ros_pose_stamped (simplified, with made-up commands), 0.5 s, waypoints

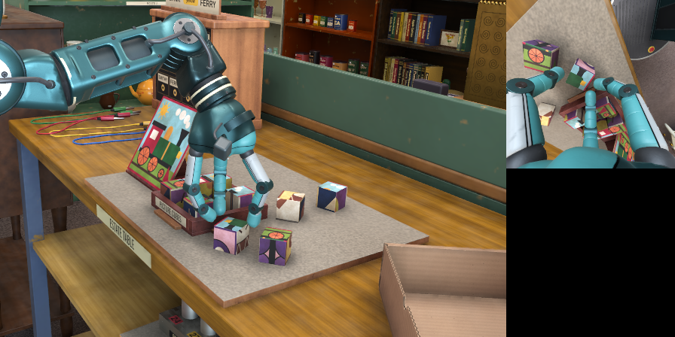R 388 69 67, 0 0 -100, -77 64 0, 38, tips 0 -54 152, 13 7 153, -12 7 153. Base. Camera 241 -718 406, 23 92 -33, 97 -22 4
pose: {position: {x: 0.3879, y: 0.0691, z: 0.0665}, orientation: {x: 0.426, y: -0.905, z: -0.001, w: 0.000}}
gripper: {position: 0.0385}
thumb: {thumb_x: 0.0000, thumb_y: -0.0538, thumb_z: 0.1524}
index: {index_x: 0.0125, index_y: 0.0072, index_z: 0.1530}
middle: {middle_x: -0.0125, middle_y: 0.0072, middle_z: 0.1529}
base: {forward: 0.0000, left: 0.0000, turn_left: 0.000}

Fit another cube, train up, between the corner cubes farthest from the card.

pose: {position: {x: 0.3881, y: 0.0692, z: 0.0460}, orientation: {x: 0.428, y: -0.904, z: -0.002, w: 0.002}}
thumb: {thumb_x: 0.0000, thumb_y: -0.0540, thumb_z: 0.1524}
index: {index_x: 0.0122, index_y: 0.0076, index_z: 0.1530}
middle: {middle_x: -0.0122, middle_y: 0.0074, middle_z: 0.1530}
